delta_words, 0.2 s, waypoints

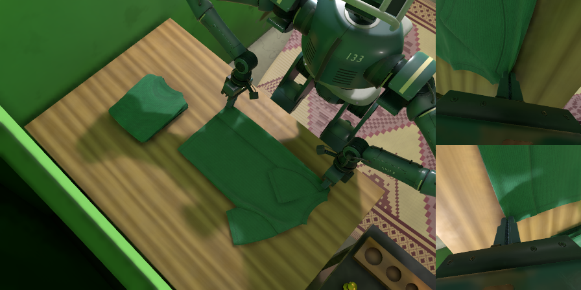R 83 1284 747, -19 96 -19, -67 -27 -69, 3. L 404 1284 439, -18 97 -19, 67 26 69, 3. Base. Camera 1304, 3 91 41, 100 -3 0

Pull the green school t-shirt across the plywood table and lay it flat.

R away 1 tipaway 0 open 15 L near 1 open 15
